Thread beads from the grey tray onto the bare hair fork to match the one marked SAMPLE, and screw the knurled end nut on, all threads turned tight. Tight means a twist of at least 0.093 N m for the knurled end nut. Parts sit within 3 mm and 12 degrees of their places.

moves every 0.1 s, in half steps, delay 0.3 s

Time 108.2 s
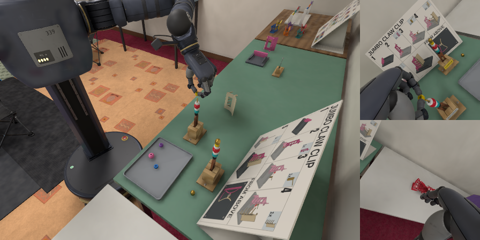C545 R386546293500600500563500422096t515488623i521606624m504606625r487607622l472604602e300537310 L515592374500600500433500574001t518466607i519444608m506456567r490459559l479460554e503547473

L500518500
L500520500
L500518500
hold
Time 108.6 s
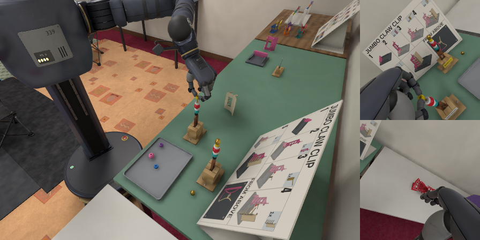C545 R386546292500600500563500422096t515488623i521606624m504606625r487607622l472604602e300537310 L515596374500600500433500574001t518466607i519444608m506456567r490459559l479460554e503548474

hold
hold
L500504500t500499499i500502499
L500506500t499500500i500501500
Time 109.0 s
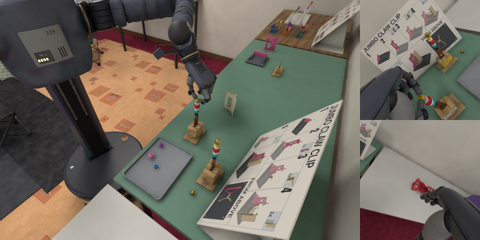C545 R386546292500600500563500422096t515488623i521606624m504606625r487607622l472604602e300537310 L516598374500600500433500574001t518466607i519444608m506456567r490459559l479460554e503549474

L500508500t500502500i500498500
L500502500t500504501i500497500
L500478500t501504500i500496500
L496454496t500507500i499491499m500500502r500500502l500500501
L480454469t500503499m500500504l500500502e506474465
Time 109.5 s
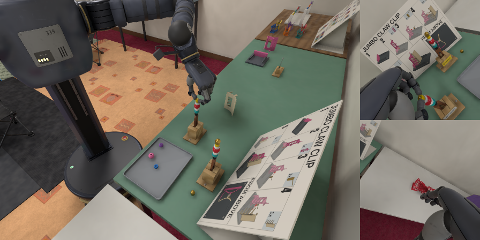C545 R386546292500600500563500422096t515488623i521606624m504606625r487607622l472604602e300537310 L516599374500600500433500574004t517468607i519442608m506456567r490459559l479460554e503549474

L463466436m500500505e510468431
L452488413501504501500m500500504r500500502l500500502
L447506402500508500500i499500500m500500503r500500502
L449520400500510500500r500500502l500500502
